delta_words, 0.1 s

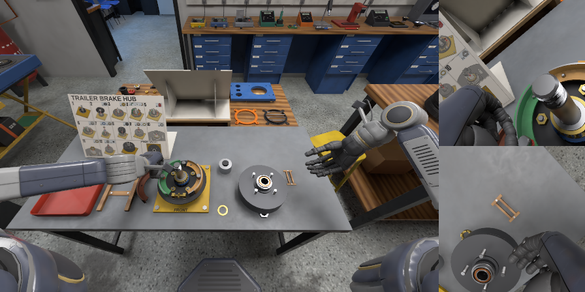R 299 452 320, -90 44 -5, 43 90 8, 64, tips 15 8 124, 21 86 126, 4 86 125, -12 86 122, -28 89 109. L -226 558 333, 0 100 0, 0 0 -100, 0, tips 17 -41 106, 20 -50 107, 7 -44 65, -10 -41 58, -21 -40 53. Base. Head 0 50. Camera 678, 0 77 64, 100 0 0

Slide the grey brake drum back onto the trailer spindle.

R near 1 tipaway 0 open 1t500500500m500500500r500500500l500500500 L right 1 up 5 near 1 tipaway 0t504478484i504520484m500499498r500499498l500499498
